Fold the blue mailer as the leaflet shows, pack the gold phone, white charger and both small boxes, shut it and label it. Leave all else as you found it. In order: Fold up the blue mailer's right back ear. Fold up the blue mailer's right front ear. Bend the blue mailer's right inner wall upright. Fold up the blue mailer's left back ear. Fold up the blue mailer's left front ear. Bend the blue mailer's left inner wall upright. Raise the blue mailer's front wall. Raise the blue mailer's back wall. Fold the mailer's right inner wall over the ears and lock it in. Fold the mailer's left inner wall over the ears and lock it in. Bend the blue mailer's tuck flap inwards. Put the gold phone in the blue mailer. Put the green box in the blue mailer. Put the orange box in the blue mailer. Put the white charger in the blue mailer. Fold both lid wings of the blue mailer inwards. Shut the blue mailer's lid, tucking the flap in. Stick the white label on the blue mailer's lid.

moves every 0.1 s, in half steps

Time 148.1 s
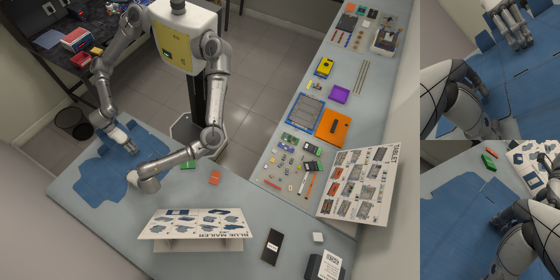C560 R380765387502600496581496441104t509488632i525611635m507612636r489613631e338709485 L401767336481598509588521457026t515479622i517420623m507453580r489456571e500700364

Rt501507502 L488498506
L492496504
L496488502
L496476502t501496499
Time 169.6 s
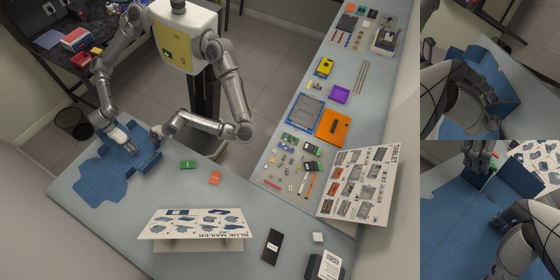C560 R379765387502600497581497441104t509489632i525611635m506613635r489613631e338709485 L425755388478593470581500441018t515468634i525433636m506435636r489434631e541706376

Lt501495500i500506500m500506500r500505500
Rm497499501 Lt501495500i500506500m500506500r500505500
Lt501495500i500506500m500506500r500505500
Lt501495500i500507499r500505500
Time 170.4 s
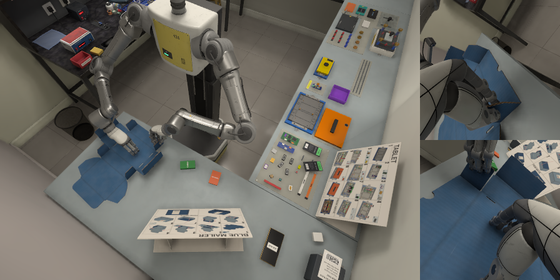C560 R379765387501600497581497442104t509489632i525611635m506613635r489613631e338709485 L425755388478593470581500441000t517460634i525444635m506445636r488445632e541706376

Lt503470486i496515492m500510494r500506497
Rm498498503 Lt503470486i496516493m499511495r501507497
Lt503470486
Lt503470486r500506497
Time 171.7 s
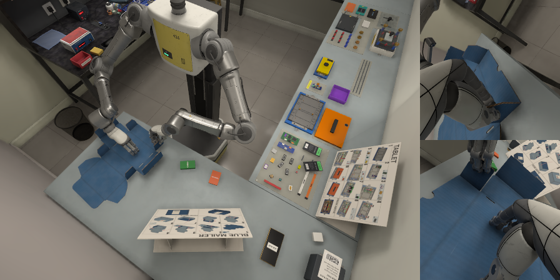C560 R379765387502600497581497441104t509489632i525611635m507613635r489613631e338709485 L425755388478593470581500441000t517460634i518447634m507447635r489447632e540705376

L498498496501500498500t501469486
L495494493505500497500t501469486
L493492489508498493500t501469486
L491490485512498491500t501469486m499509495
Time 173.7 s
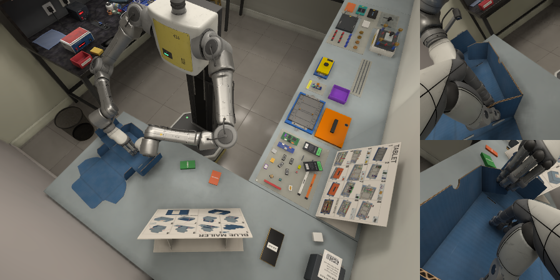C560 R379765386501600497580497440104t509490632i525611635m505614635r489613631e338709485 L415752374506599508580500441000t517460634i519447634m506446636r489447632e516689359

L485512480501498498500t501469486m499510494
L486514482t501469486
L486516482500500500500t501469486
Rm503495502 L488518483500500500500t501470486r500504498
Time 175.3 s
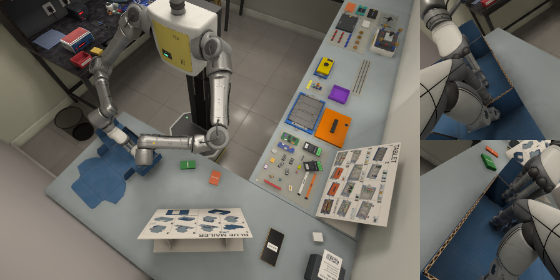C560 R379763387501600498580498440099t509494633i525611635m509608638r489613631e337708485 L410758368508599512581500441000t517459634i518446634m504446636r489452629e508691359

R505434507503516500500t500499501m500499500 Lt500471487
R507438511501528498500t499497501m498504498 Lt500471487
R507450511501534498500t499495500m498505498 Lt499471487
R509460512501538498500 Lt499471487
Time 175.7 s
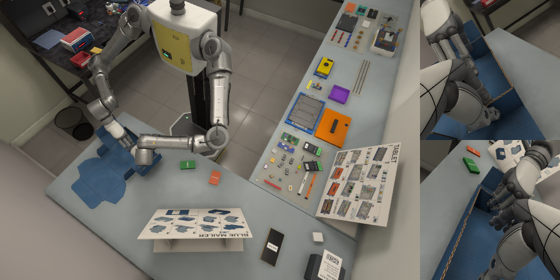C560 R380751389502600499567498425104t509491633i525611635m507611636r489613631e335707489 L410758368508599511581500441000t517459634i518446635m504446636r489452629e508691359

R510464513502538501500m499502499 Lt499471487
R512472514502538501500 Lt499471487
R513476515500538500500 Lt499471487
R513484515500538500500 Lt498471487m501511494
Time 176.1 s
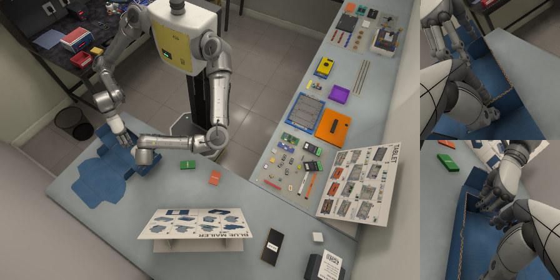C560 R383746391502600499544498410104t509490633i525611635m506613635r489613631e338712493 L410758368508599511581500441000t517459634i518446634m504446636r489452629e508691359

R514490518500540500500 Lt498471487
R516496518500540500500 Lt498471487
R518500519500538500500 Lt498471487
R518502519500538503500 Lt498471487
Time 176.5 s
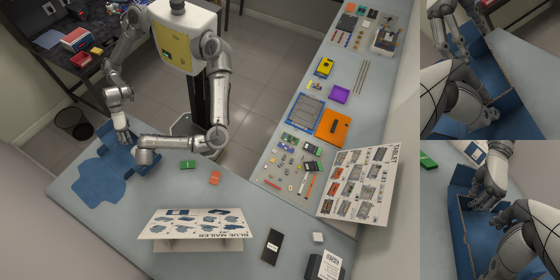C560 R385745395502600498517498402104t509490633i525611635m506613635r489613631e345720497 L410758368508599511581500441000t517459634i518446634m505446636r489452629e508691359

R516502518500536503500 Lt498471487
R511500511499524502500 Lt497471487
Lt497471487
R502500501 Lt497471487
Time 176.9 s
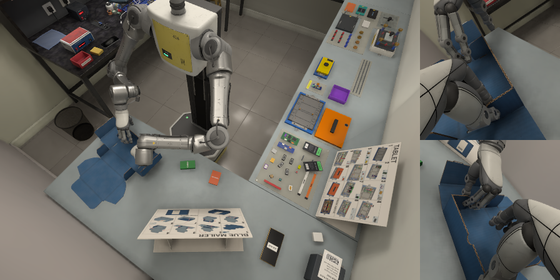C560 R387745397501600498503497400104t509490633i525611635m506613635r489613631e351725498 L410758368508599511581500441000t517459634i518446634m505446636r489452629e508691359

Lt497471487
Lt497471487
Lt497471487
R499500502 Lt497472487
R499502502 Lt496472487
Lt496472487
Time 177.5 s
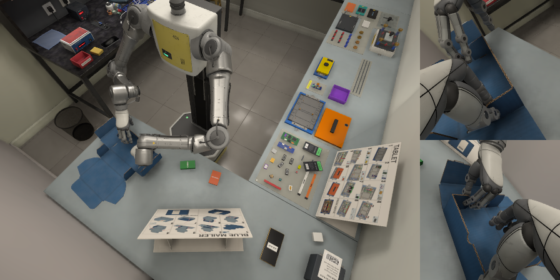C560 R387745397500600498503498400104t509490633i525611635m506613635r489613631e351725498 L409758368508599511581500441000t517459634i518446634m505446636r489452629e508691359

Lt496472487
Lt496472487
Lt496472487
R500506500500502500500 Lt496472487
R499522494500508500500 Lt496472488
R499538489497510500500 Lt495472488
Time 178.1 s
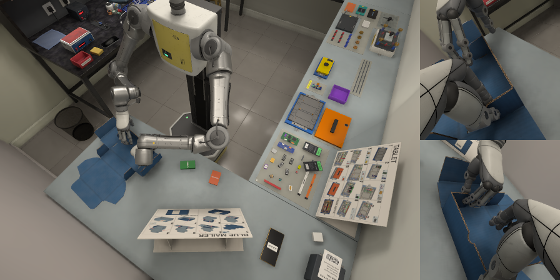C560 R387748396500600498500498400104t509490633i525611635m506613635r489613631e352726498 L409758368508599511581500441000t517459634i518446634m505446636r489452629e508691359

R498550486497510500500 Lt495472488
R499552489497508500500 Lt495472488
R498552493 Lt495472487
R497550495 Lt495472487
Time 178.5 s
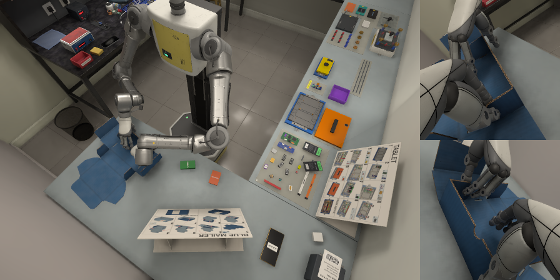C560 R386759394500600496496496400104t509490633i525611635m506613635r489613631e357730501 L409758368508599511581500441000t517459634i518446634m505446636r489452629e508691359

R497548498 Lt495472488
R497538498 Lt494472488
R498520499 Lt494472488
R500506500 Lt494472488
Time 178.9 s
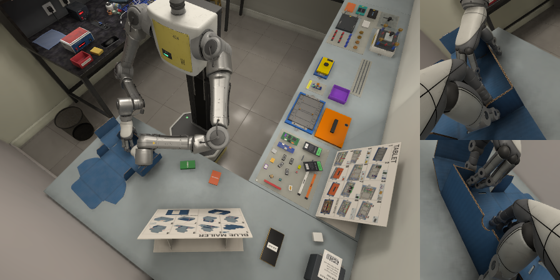C560 R386765393500600496496496400104t509490633i525611635m506613635r489613631e359731502 L409758368508599511581500441000t517459634i518446634m505446636r489452629e508691359

Lt494472488
Lt494472488
R500502500 Lt494472488
R500508500 Lt494472488
R499512502 Lt493472488
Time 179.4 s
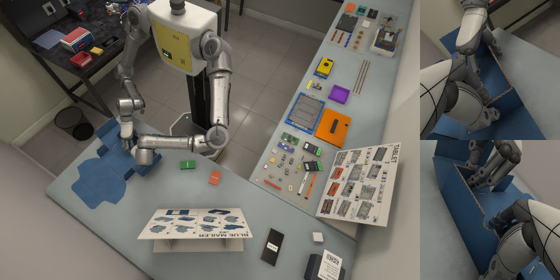C560 R386766393500600496496496400104t509489633i525611635m506613635r489613631e360731502 L409758368508599511581500441000t517459634i518446634m505446636r489452629e508691359

R500516503 Lt493472488
R499520502 Lt493472488
R499524502 Lt493472488
R500526503t500502501 Lt493472488
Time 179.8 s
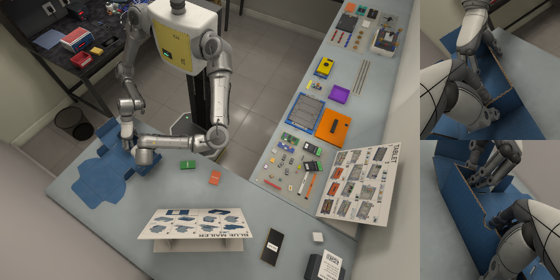C560 R386766393500600494496494400104t508488632i525611635m506612634r489613631e360732503 L410758368508599511581500441000t517459634i518446634m505446636r489452629e508691359

Rm501501502 Lt493472488
Rt500503501 Lt493472488
Rt501504501 Lt493472488
Lt492472488
L500500500t492472488
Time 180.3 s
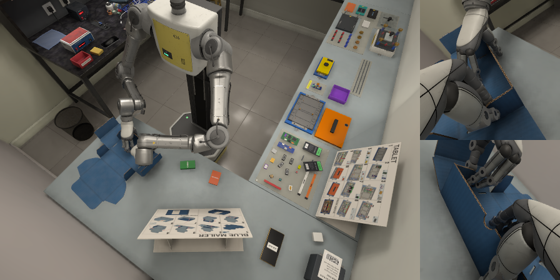C560 R386766393499600494495494400104t508487632i525611635m506612635r489613631e360732503 L410758368508599511581500441000t517459634i518446634m505446636r489452629e508691359

Rt501506502m501502502 Lt492472488
Lt492472488
Rt501507502 Lt492472488
L500500500t492472488
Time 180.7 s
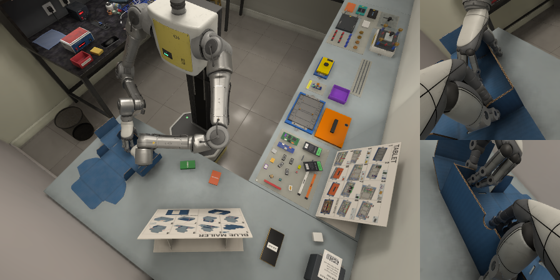C560 R386766393499600494495494400104t508488632i525611635m506612635r489613631e360732503 L410757368508599511581500441000t517460634i518446634m505446636r489452629e508691359

Rt501507502 Lt492472488
Rm501502501 Lt492472488
Rt501508502 Lt492472488
Lt492472488
R499528502t501509502 L500504500t495484495i503510496m501506497
R499530502m501502501 L500510500t499499500i500501500m500501500
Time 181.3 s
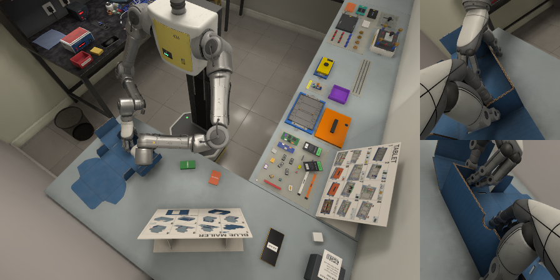C560 R386766393499600494495494400104t508488632i525611635m506612635r489613631e360732503 L410757368508599511581500441000t517460634i520446635m506446636r489452629e508691359

Rt501510502 L503512500t500501500i499499500m500499500
Rt501509502m501503501 Lr500499500
L503508500i499499500m499499500r500498500
Rt501508502 L500504500t500500499i499499500m499498500r500497500
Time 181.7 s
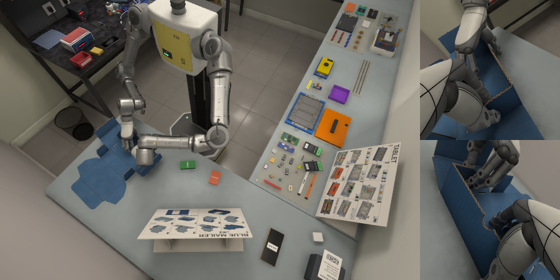C560 R386766393499600494495494400104t508487632i525611635m507612635r489613631e360732503 L410759368508599511581500441001t516462634i518444635m505445636r489451629e508692360

Rt501507502 Lt499504499i500494500m500493500r500495500
Lt499508500i502492500m500490500r500481503
Lt498510501i504487501m501487500r500480502
R499530504 Lt499509501i504489501m501492500r500487501
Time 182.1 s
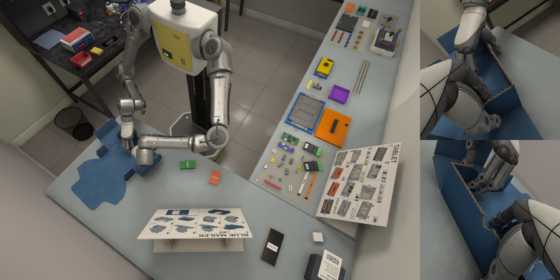C560 R386766392499600494495494400104t508487632i525611635m507615635r489613631e360732503 L410759368508599511581500441017t515469634i520436635m505435636r489435631e508692360

Lt499504500i503491500m501492500r500491500
Rt501508502 Lt500501500i503495500m501495500
Rm501500502 Lt500499500
Rm501499502
hold
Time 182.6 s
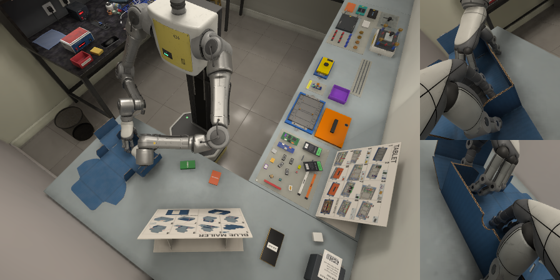C560 R386766393499600494495494400104t508487632i525611635m507615635r489613631e360732503 L410759368508599511581500441029t515472634i524427636m506427636r489426631e508692360

hold
Rm500498502 L500486500
L498458499
Rm500497502 L492438491
L480432474501500498500
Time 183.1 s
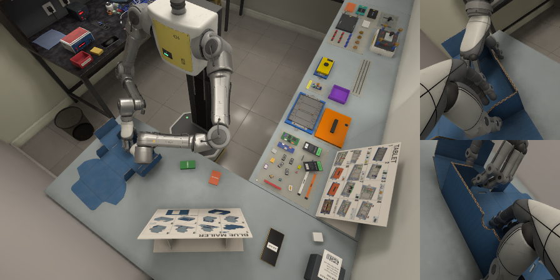C560 R386766393499600494495494400104t508487632i525611635m506615635r489613631e360732503 L410752367508599511581500441029t515472634i524427636m506427636r489426631e509689358

L463446453502500497500
Rm501496502 L444472428502502497500
Rm501496501 L432492411502502497500
Rm501495501 L430502407502502497500
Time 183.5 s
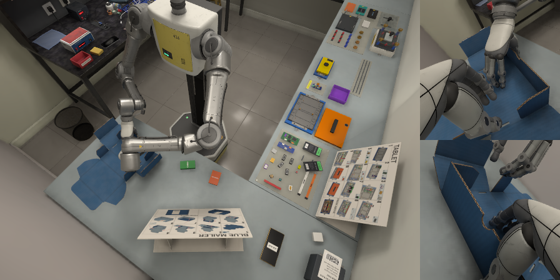C560 R386766392499600494495494400104t508487632i525611635m506615635r489613631e360732503 L400745354510599513580500440029t515472634i524427636m506427636r489426631e495684357

L440512420502502497500
R499530504 L459530445
Rm501494502 L476550469
L491562483
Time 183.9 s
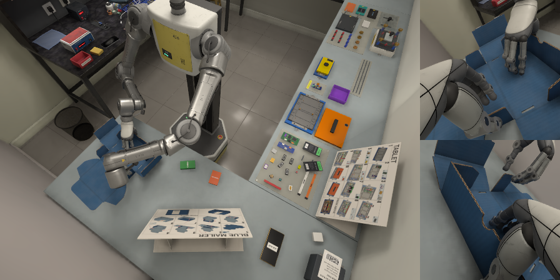C560 R386766392499600495495494400104t508487631i525611635m506615634r489613631e360732502 L391750342511598515580500439029t515472634i524427636m506427636r489426631e475683361

L496554492
Rm501493503 L500530497
Ri501502499
Ri501503499m501492503
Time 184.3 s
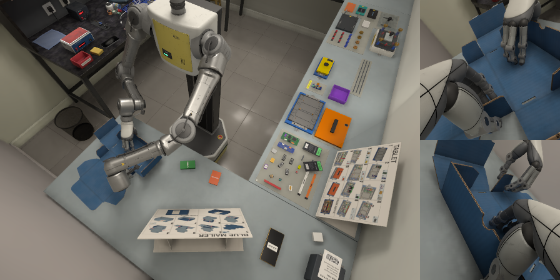C560 R386766392499600494495494400104t508487631i525611635m507615635r489613631e360732503 L390757341511598514580500439029t515472634i524427636m506427636r489426631e471685364

Ri500502499
hold
Rm501491503
Ri500503499
Ri500504499
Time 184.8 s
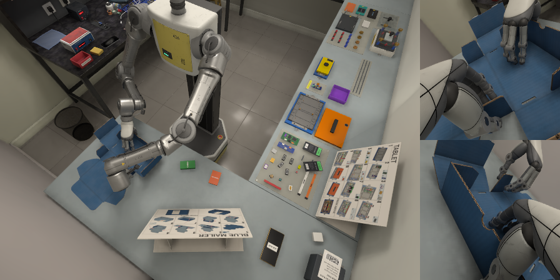C560 R386766392499600494495494400104t508487631i524609636m507614635r489613631e360732503 L390757341511598514580499439029t515472634i524427636m506427636r489426631e471685363

hold
Rm501490502
hold
Lt500497500i500502500m500502500
L498498499500498500500t501494500i500505500m500505500r500504500
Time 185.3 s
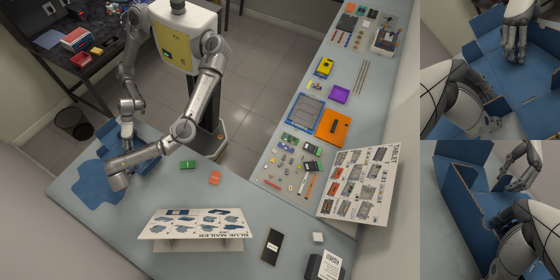C560 R386766392499600494495494400104t508486631i525613635m507614635r489613631e360732503 L390757341511598514580499439027t515471634i524428636m506428636r489426631e471685363

Rm500490502 L500496497502498501500t501494500i500506500m500506500
Rm500489502 L501496496502498501500t501495500i500506500m500506500r500504500
Lt501496500i500506500m500506500r500504500
Lt501496500i500506500m500506500r500504500
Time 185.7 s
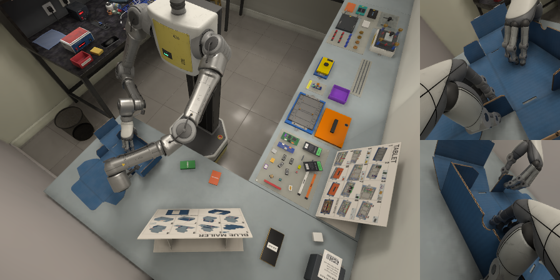C560 R386766392499600494495494400104t508486631i525613635m506614635r489613631e360732503 L390756340510598514580500440012t516464634i525436636m506436636r489432631e472685363

Rm501489502 Lt501496500i500506500m500506500r500504500
Lt501496500i500506500m500506500r500504500
Rm501488502 Lt501496500i500506500m500506500r500504500
Lt501496500i500505499m500505499r500504500
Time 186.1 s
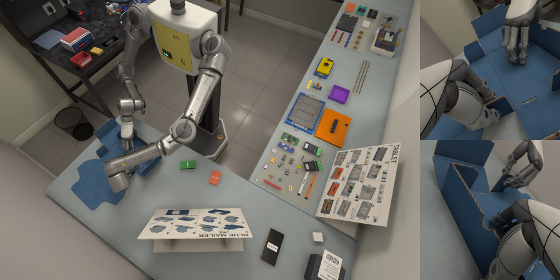C560 R386766392499600494495494400104t508486631i525613635m506614635r489613631e360732503 L390756340510598514580500440001t517460635i525443636m506443636r489437631e472685363

Lt500499500i500502499m500501499r500504500
Lt501489496i499506497m500503498r500507500
Rm501487503 Lt502478491i498512495m500506497r500509500
Lt504470485i496517492m499509495r500508500
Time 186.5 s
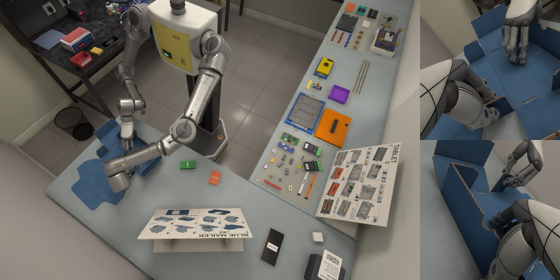C560 R386766392499600494495494400104t508486631i525613635m506614635r489613631e360732503 L390756340510598514580500440000t517458634i525444635m507443635r489443632e472685363

Lt503471486m499509495r500505498
Lt503471486m499510495r500507497
Rt501508502 Lt503472487i501517493
Rm501486502 Lt503472487m500509496r500506497
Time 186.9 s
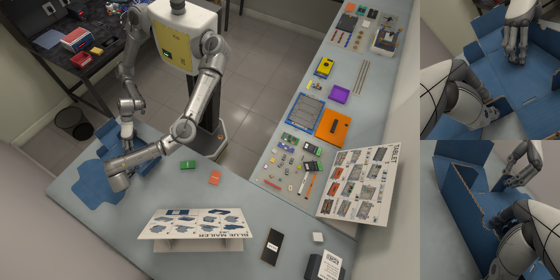C560 R386766392499600494495494400104t508486631i525613635m507614635r489613631e360732503 L390756341510598514580500440000t517458634i518445635m506444635r488444632e471685363

L500498500495498503500t502471487e515498491
L503496502491498508500t502471486i503517492
L509494507485498513500t502471486
L511492511481498518500t502471486i502516492
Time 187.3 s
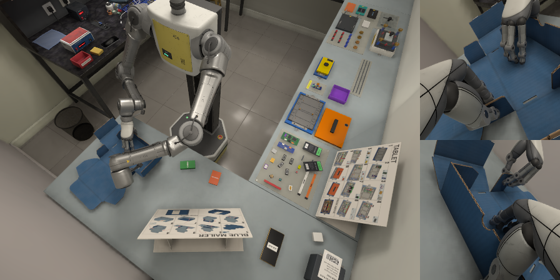C560 R386766392499600494495494400104t508486631i525613635m507614635r489613631e360732503 L391756341504600507580501440000t517458634i521445635m507444635r488444632e479686361

Rm500485503 L513492515476496522500t502471486i501516493
L515492520473496525500t501471486
L516492522472496526500t501471486
L516494522472496526500t501470486i503516492
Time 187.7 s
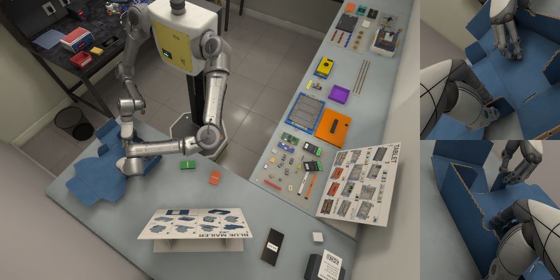C560 R386766392499600494495494400104t508486631i525613635m507613635r489613631e360732503 L393755344488599488581503442000t517459634i519445635m507445635r488444632e497690359

L516496522472496526500t501470486m499508495
L514498524472496526500t500470486i502516493e573526514
L514498524471496528500t500471486i501515493m499509495e568536523
L514502524471496528500t500471487i501514494
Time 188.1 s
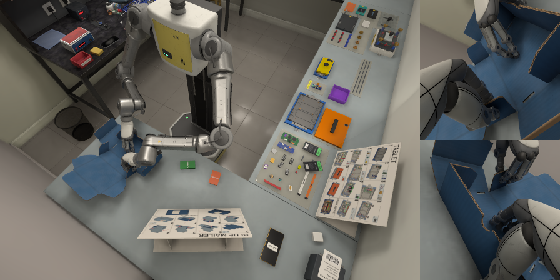C560 R386766392499600493496493400104t508486631i525613635m507612635r489613631e360732503 L395754346473592471582506443000t517458634i520445635m506444635r488444632e512695362

L514504524472496526500t500471487
L513506525472496526500t499471487i501515493
Rm499487502 L513508525472494526500t499471487i498510496
L514510524472494526500t499471486i499511495r501507496
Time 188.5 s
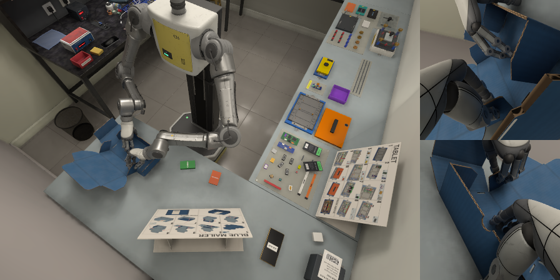C560 R386766392499600494496494400104t508486631i525613635m507612635r489613631e360732503 L398754350458576451582510444000t517458634i522445635m506444636r488442632e523708372

L514510521478494521500t499471487i501514494r501508496
L512510520487496513500t499471486i499510495m500510494
L511512519495496509500t499471487i498508497r500508496
L509514517499496507500t499471486i497507497
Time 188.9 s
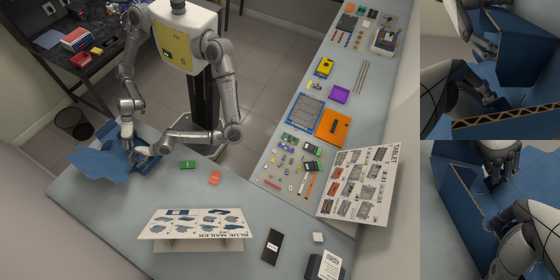C560 R386766392499600494496494400104t508486631i525613635m507612635r489613631e360732503 L400755353452567444583513445000t517459634i526446635m507444635r489442632e528718383

Rm498488502 L511516519501496506500t499471487
L512518517502496504500t499471487r500507497
Rm498489502 L512518514t499471487i498508497
L509518512503498502500t499471487r500507497
